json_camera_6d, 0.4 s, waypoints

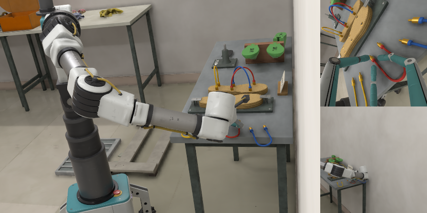R 235 52 1431, 22 18 96, 3 98 -20, 22, tips 0 -18 199, 15 9 199, -15 9 199. Base. Camera 1511, -16 -90 -42
{"arm": {"position": [0.235, 0.052, 1.431], "rotation": [0.974, -0.069, -0.215, 0.026, 0.980, -0.195], "gripper": 0.022, "thumb": [0.000, -0.018, 0.199], "index": [0.015, 0.009, 0.199], "middle": [-0.015, 0.009, 0.199]}, "base": [0.000, 0.000, 0.000]}

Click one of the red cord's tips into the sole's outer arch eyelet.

{"arm": {"position": [0.233, 0.053, 1.460], "rotation": [0.974, -0.072, -0.215, 0.028, 0.979, -0.201], "gripper": 0.021, "thumb": [0.000, -0.016, 0.199], "index": [0.014, 0.009, 0.199], "middle": [-0.014, 0.009, 0.199]}, "base": [0.000, 0.000, 0.000]}
